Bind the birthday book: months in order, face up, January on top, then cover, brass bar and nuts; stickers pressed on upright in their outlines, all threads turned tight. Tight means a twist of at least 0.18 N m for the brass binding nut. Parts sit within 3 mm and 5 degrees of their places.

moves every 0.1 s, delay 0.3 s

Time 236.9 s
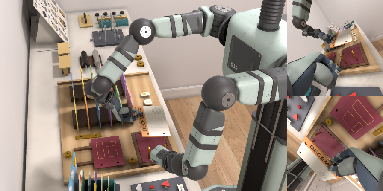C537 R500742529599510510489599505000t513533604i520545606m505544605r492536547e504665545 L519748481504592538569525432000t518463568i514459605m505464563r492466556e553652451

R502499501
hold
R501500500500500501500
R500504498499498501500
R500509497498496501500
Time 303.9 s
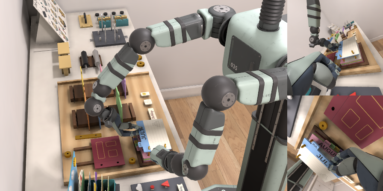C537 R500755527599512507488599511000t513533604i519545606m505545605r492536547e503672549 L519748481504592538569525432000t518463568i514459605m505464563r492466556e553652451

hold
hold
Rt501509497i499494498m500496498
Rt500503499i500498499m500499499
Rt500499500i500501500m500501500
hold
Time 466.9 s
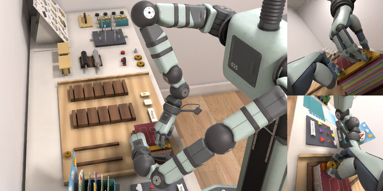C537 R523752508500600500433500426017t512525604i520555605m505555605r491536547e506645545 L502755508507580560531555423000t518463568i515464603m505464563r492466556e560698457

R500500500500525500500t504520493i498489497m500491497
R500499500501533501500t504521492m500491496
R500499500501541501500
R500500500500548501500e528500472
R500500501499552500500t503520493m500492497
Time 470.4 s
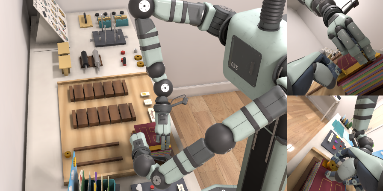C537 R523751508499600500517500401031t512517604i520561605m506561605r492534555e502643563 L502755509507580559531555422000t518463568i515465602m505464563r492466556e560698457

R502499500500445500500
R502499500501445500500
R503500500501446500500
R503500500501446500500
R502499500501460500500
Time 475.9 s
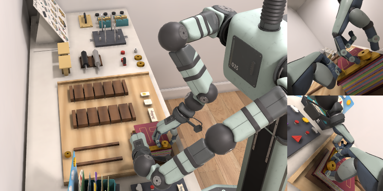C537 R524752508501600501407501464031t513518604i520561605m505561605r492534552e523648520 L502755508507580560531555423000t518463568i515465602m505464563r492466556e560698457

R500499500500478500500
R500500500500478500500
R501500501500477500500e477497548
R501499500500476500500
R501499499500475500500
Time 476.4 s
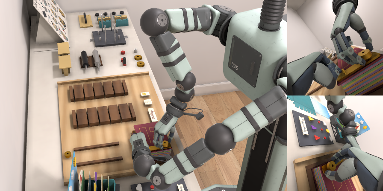C537 R523752508500600500432500426031t513518604i520561605m505561605r492534555e509644539 L502755508507580560531555423000t518463568i515465602m505464563r492466556e560698457

R500499499500475500500
R501500499500473500500e493502526
R501500499500463500500
R501500499500452500500
R500499499500446500500
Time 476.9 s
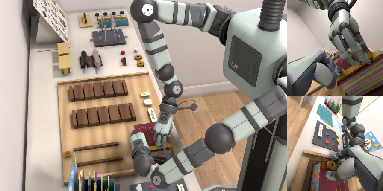C537 R523752508500600500475500403031t513518604i520561605m505561605r492534555e503643557 L502754508507580560531555423000t518463568i515465602m505464563r492466556e560698457

R501499500500445500500
R501499500500445500500
R501499500501445500500
R502500500501445500500
R503500501501446499500
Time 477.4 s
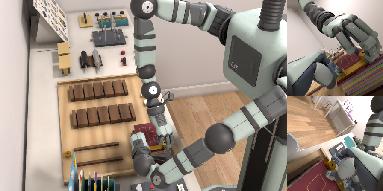C537 R523752508499600499569500428031t513518604i520561605m505561605r492534555e505640554 L502754508507580560531555422000t518463568i516466602m505464563r492466556e560698457

R502499501501446499500
R502499500500448500500
R502500500500465500500
hold
hold
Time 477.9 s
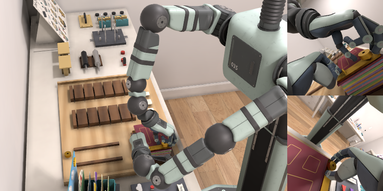C537 R523752508500600499599500510031t513518604i520561605m505561605r492534555e516642530 L502754508507580560531555423000t518463568i516466602m505464563r492466556e560698457

hold
R501500501500500500500
hold
Rt500502500i500497500m500496500
R500499500t500504500i500495500m500495500
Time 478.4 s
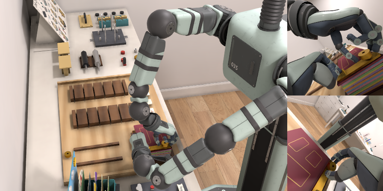C537 R523752509500600500598500521031t513518604i520561605m505561605r492534555e518642527 L502754508507580560531555423000t518463568i515465602m505464563r492466556e560698457

R500499500500501500500t500504500i500495500m500495500
Rt500504500i500495500m500495500
R500499500500511500500t500503500m500499500
R500500500500532500500t500499500i500499500m500499499e478499532
R500501500500548500500t501510497i499495498m500494497r500500499
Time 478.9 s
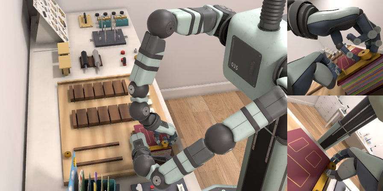C537 R523751509500600500598500521022t513521604i520556605m505557606r492534555e518642527 L502754508507580560531555423000t518463568i515465602m505464563r492466556e560698457

R500500501500554500500t502521493i498490496m500489495r500500498
R500500500500554500500t501515496i499493498m500492497
R500500499500554500500t502515495i499492498m499489496r500500497
R499499499500555500500t502518494i498491497m499488495
R499499499500554501500i498490497r500500498
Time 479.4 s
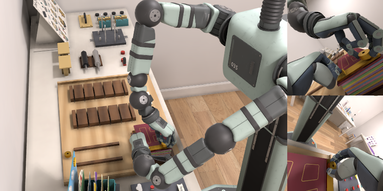C537 R523752508500600500581500442017t513525603i520553605m506556605r492534554e506641548 L502754508507580559531555422000t518463568i516466602m505464563r492466556e560698457

R499500499500554501500t502521492i498488496m500486495r500500498
R499500499500555501500t501522491m500485494r500500498
R499500499500549501500t501523491i498487496r500500498e499508494
R499500500500537501500t501521492i498489496m499486494r500501498e500508490
R499500500500527501500t500518494i498491497m498488496r500501498
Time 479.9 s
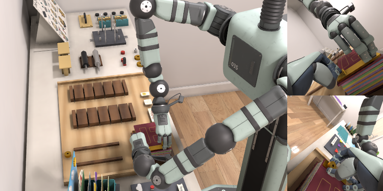C537 R524752508501600500492500400016t514525604i520553605m506555605r492534550e503643560 L502754508507580559531555422000t518463568i516465602m505464563r492466556e560698457

R499500500500524501500t500515496i498493498m498490497
R499500500500524501500t499511496i498494498m499492497r500501499
R500500501500523501500t499509498i499496499m500493498r500501499
R500500501501523500500t499507498i499497499m500495498
R500500500501523500500m500494498r500501499
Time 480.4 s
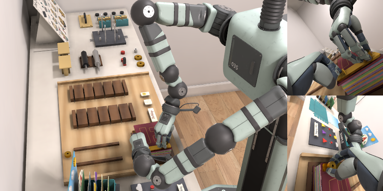C537 R524752508500600500436500423017t514524604i520553605m505555605r492535548e505644548 L502754508507580560531555423000t518463568i515465602m505464563r492466556e560698457

R500500501500523500500t499507498m500495498
R500500501500526501500t499505499i500498500
R500500501500534501500t499507498i500497499
R500499501500542501500t500509497i499496498m499493497
R500500502500549500500t500511497i499495499m499492497e519505480
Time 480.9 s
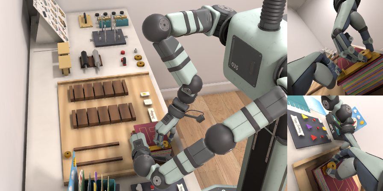C537 R523752508501600500411501454018t513524604i520553605m506555606r492536547e516648526 L502754508507580560531555423000t518463568i515465602m505464563r492466556e560698457

R500500502500553500500t500512496i499494498m499491496e519498483
R500499503500555500500t500514496m500491496
R501499503500554500500t500512497m500492497e507502494
R501499503500554500500i499495499e502502498
R501499503500554499500e498503501
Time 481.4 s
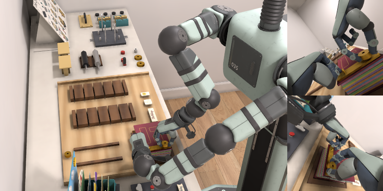C537 R523752508500600499414500551017t513524604i520552605m505555605r492536547e527651515 L502755508507580560531555423000t518463568i515465602m505464563r492466556e560698457

R502499503500539499500t500506499i499498500m500496499
Rt500500499i500500499m500500499
R502500502500487500500t500499500m500501500
R501500501500461500500i500501500 Li501508496
R501499501501447500500t499500500i500501500m500502500e508490496
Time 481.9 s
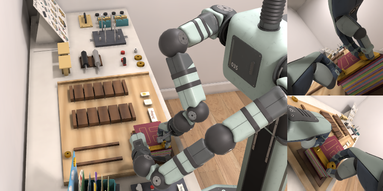C537 R523752508499600500462500593019t514523604i520553605m505555605r492536547e527652515 L502755508507580560531555423000t518463568i515465602m505464563r492466556e560698457

R501499500501444500500t499499500i500502500m500503500
R500500499500444499500t499496500i500506500m500505500r500499501e495495505
R500500500500445500500i499506500r500499504e488498509
R500500501500450500500t500497500m500503500r500498506e483500514 Li501507496
R501500500500455500500t500499500i500502500r500499506e474501523
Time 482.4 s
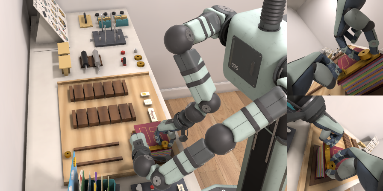C537 R523752508500600500402500518027t513519604i521558605m505559605r492536547e529648514 L502755508507580560531555423000t518463568i516466602m505464563r492466556e560698457

R501500500499459500500r500499505
R500500500499467500500
R499499500500474500500
R500499500500477500500r500500501
R500500500500478500500e474494547
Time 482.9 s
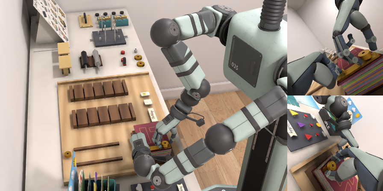C537 R523752508500600500416500446031t513517604i520561605m505561605r492534555e517646526 L502754508507580560531555423000t518463568i516466602m505464563r492466556e560698457

R501500501500478500500
R501499500500476500500
R501499499500475500500
R500499499500475500500e490502533
R500499499500475500500
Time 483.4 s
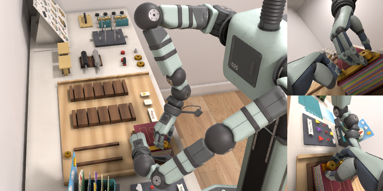C537 R523752508500600500445500416031t513517604i520561605m505561605r492534555e506644548 L502754508507580560531555422000t518463568i516466602m505464563r492466556e560698457

R501500499500466500500
R501500499500454500500 Li501506497
R500499500500446500500
R501499500500445500500
R502500500500444500500 Li501505497
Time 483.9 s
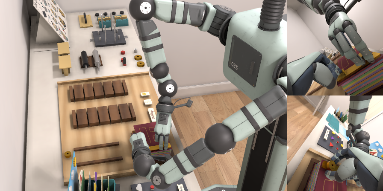C537 R523752508500600500509500400031t513517604i520561605m505561605r492534555e503643560 L502754508507580559531555422000t518463568i516467602m505464563r492466556e560698457

R501500500500445500500
R501499501501446500500
R502499500501445499500 Li501505497
R502500500501445499500
R502500501501446500500
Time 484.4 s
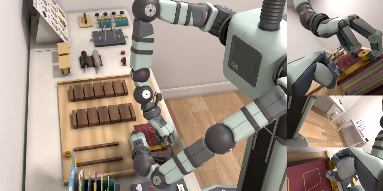C537 R523752508499600499585500448031t513517604i520561605m505561605r492534555e507640547 L502754508507580559531555422000t518463568i516466602m505464563r492466556e560698457

R502499501501462500500
R502499500500484500500
hold
R500500502500500500500
Li501507497
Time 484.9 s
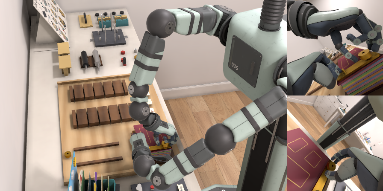C537 R523751508500600500598500521031t513517604i520561605m505561605r492534555e518642527 L502755508507580560531555423000t518463568i516465602m505464563r492466556e560698457

Rm500499500
Rt500504500i500496500m500496500
R500500501500501500500t500505500i500495500m500495500
Rm500495500
R500500501500502500500t500504500i499495500m500496500
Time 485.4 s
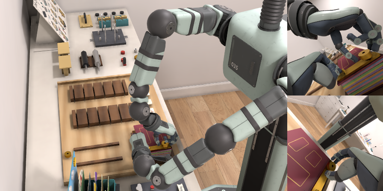C537 R523751508500600500598500521028t513519604i520560605m505559605r492534555e518642527 L502755508507580560531555422000t518463568i516466602m505464563r492466556e560698457

R500501500500517500500t500501500i499499500m500499500e486501519
R500501500500538500500t501512496i499495498m500494497r500500499 Li501505497
R499500501500551500500t502525490i498489496m499487494r500500497
R499500501500555500500t504533484i498483494m499484492 Li501504497
R500500500500555500500t505531485i498483494m499483492 Li501503498
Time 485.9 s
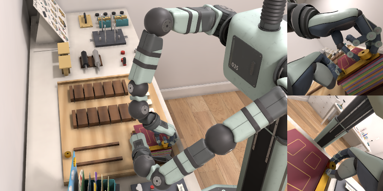C537 R523752508500600500600500493020t512523604i520556605m505556605r492534555e512642535 L502755508507580560531555423000t518463568i516465602m505464563r492466556e560698457

R500499500500555500500t506531485i498481493m499482492r500500498
R500499500499555501500t506529487i497482494m500483493r500500498
R500500499499555501500t505522491i497486495m500487495r500500498 Li499504498
R500500499500554501500t503519493i498489497m501491497r500500498 Li501507497
R500500500500554500500t502519493i499490497r500500498 Li500505497
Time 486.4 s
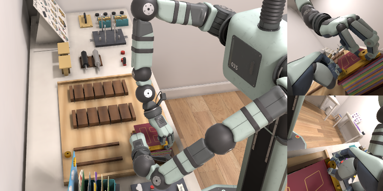C537 R523752508500600500545500411016t512526603i521555605m504554604r492534551e503641558 L502755508507580559532555422000t518463568i517466602m505464563r492466556e560698457

R500500500500546500500t502518494m500492497r500501498e499508492 Li502507497
R500500499500533501500t502515495i498491497m500493497r500501498e500507489
R500500499500526501500t501510497i498493498m500495498
R500500500500524500500t501508498i499494499m500497499r500501498
R500500500500524500500t501509498m500496499 Li501504498
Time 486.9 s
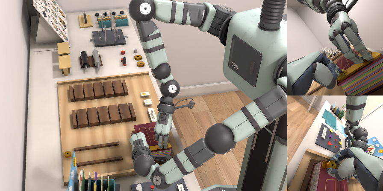C537 R523752508500600500456500410017t513525604i520555605m505554605r492535548e502645558 L502754508507580559531555422000t518463568i516466602m505464563r492466556e560698457

R500500500500524500500t501512497i499492498m500495498r500501499 Li501503498
R500500500500523500500t501514496 Li500503498
R500500500500523500500t502515495i498492497m500493497 Li500503498
R500500500500524501500t503517494i498491497 Li499502499
R500500500500528501500
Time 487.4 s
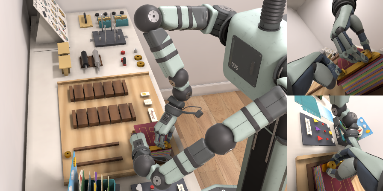C537 R523752508501600500425501433018t512524604i520555605m505554605r492536547e509646539 L502755508507580559531555422000t518463568i516465602m505464563r492466556e560698457

R500499500500537500500t504519493i498490497m500492497
R500499501500544500500t504520493i498489497m500491497e525504472
R500500501500551500500t504521492i498489496e526498475
R500500501500554500500
R500499502501556500500t503519493e509501492
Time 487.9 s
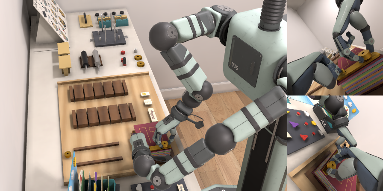C537 R523752508500600499400500496017t512525604i520555605m505554605r492536547e522651520 L502755508507580559531555422000t518463568i515465603m505464563r492466556e560698457

R499500503501556500500t504518494i499490497m500492497e504501496
R499500503500556500500t503514496i499492498m500495498e502503498
R500499503500551500500t502512497i499494498m500496498
R500499503500532499500t500504499i499498499m500499499 Li500503498
R499500503500508499500t499500500i499500500m500501500
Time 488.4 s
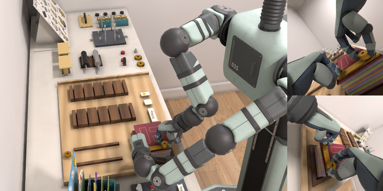C537 R523752508499600500446500584017t513524604i520555605m505554605r492536547e528652515 L503755508507580560531555423000t518463568i515464603m505464563r492466556e560698457

R500499502500479500500i500501500
R500499501500456500500t500501499i500502500m500502500
R500500501500446500500t500501499e506489497
R500500500500444500500t500498499i500503500m500504500
R500500500500445500500t499496500i500505500m500506500r500499502e498493503
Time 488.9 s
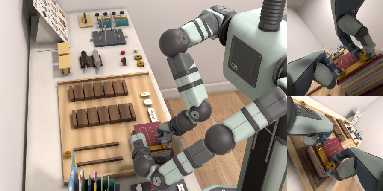C537 R523752508500600500427500568021t513522604i520557605m505555605r492536547e529650514 L502755508507580560531555423000t518463568i515464602m505464563r492466556e560698457

R500500501500447500500t499495500r500499504e488499510 Li500504498
R500500500500451500500t499497500i500502500m500503500r500500505e478501518
R500500500500455500500t500499500r500499505e469503528
R501500501499462500500r500499504 Li501505498
R500500501499470500500t500500501r500499504
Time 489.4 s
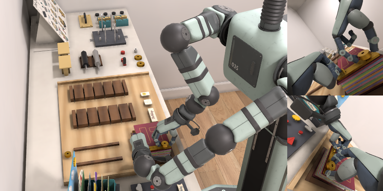C537 R523752508500600501401500485031t513518604i520561605m505561605r492535550e525648518 L502755508507580559531555422000t518463568i515464602m505464563r492466556e560698457

R500499500500475500500e473493540 Li501506497
R500499501500478500500 Li502506497
R500500501500478500500
R501500501500477500500 Li501506497
R501499500500475500500
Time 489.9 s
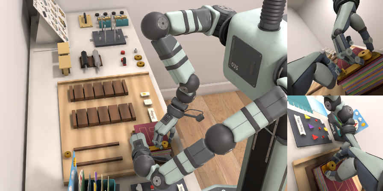C537 R523752508500600500427500431031t512517605i520561605m505561605r492534555e510646537 L502754508507580560531555423000t518463568i515466602m505464563r492466556e560698457

R500499499500474500500
R500499499500474500500
R501499499500472500500e495501524
R501500499500461500500
R501500500500450500500
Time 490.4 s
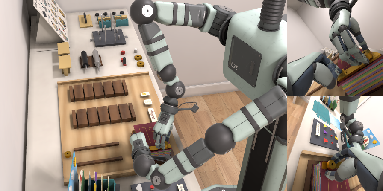C537 R523752508500600500461500408031t512517605i520561605m505561605r492534555e503644557 L502754508507580559531555422000t518463568i516467602m505464563r492466556e560698457

R500499500500446500500 Li501504498
R501499500500445500500
R502500500501445499500
R501500500501445499500
R502499500500445500500 Li501503498
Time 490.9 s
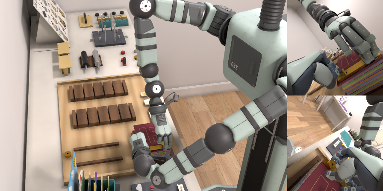C537 R523752508499600499556500417031t512517605i520561605m505561605r492534555e503641558 L502754508507580559531555422000t518463568i516467602m505464563r492466556e560698457

R502499501500445500500
R502500501501446500500
R502500501501451500500
R502499501501470500500 Li500505498
R502499501500490500500 Li499504498
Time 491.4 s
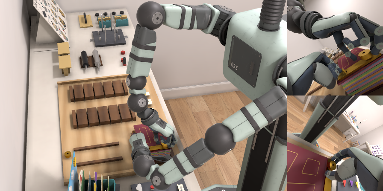C537 R523752508500600499600500495031t512517605i520561605m505561605r492534555e512642535 L502755508507580559532555422000t518463568i517466601m505464563r492466556e560698457

hold
Li501504498
Li500503498
Rt500501500i500501501
Rt500505500i500497501m500497501
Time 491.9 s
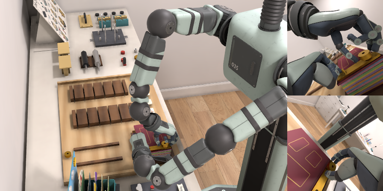C537 R523752509500600500598500521031t512517605i520561605m505561605r492534555e517642528 L502754508507580559531555422000t518463568i516467601m505464563r492466556e560698457

R500500500t500506499i500496500m500496500
Rt500506500i500494500m500495500
R500500500500501500500t500504500i500495500m500495500
R500500500500515500500t501508498i500495499m500496499r500500499
R500500500500537500500t502522492i499489496m500490496r500500498e475501537 Li501504498
